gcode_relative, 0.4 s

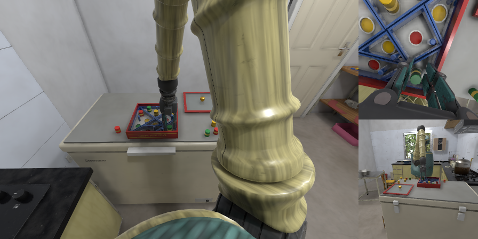R 541 -383 912, 1 0 -100, -69 -72 -1, 33. Base. Head -43 40. Camera 113 -58 1386, 56 -52 -64, -68 -74 0

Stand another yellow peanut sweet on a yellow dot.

G91 G1 X0.1 Y-0.4 Z13.5
